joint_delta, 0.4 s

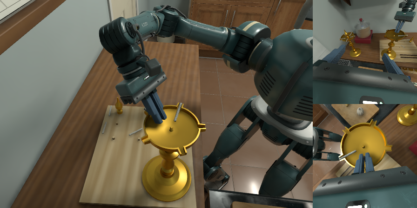R joints 112 36 -93 69 -46 93 -64, 516 -137 280, -14 53 -84, 97 23 -1, 6. L joints 80 63 -16 131 -93 87 13, 385 218 419, 82 -44 -37, -56 -74 -37, 110. Torso joints 318. Base. Camera 740 126 667, -45 -55 -70, -79 62 1

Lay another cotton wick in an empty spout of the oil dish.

R499499500504500497503500 B500500500
